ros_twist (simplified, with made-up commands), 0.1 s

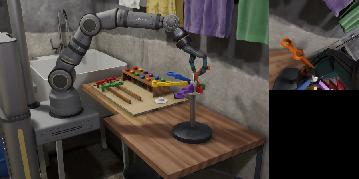R 489 -362 256, 0 0 -100, 50 -87 1, 7, tips 13 29 104, 17 49 105, 3 49 105. Base. Camera -320 -1281 632, 46 82 -34, 86 -51 -3

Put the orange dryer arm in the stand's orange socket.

twist: {linear: {x: 0.000, y: 0.007, z: -0.003}, angular: {x: 0.00, y: 0.00, z: 0.00}}
gripper: {position: 0.000}
thumb: {thumb_x: 0.000, thumb_y: 0.000, thumb_z: 0.000}
index: {index_x: 0.000, index_y: 0.000, index_z: 0.000}
middle: {middle_x: 0.000, middle_y: 0.000, middle_z: 0.000}
cmd_vel: {linear: {x: 0.000, y: 0.000}, angular: {z: 0.00}}
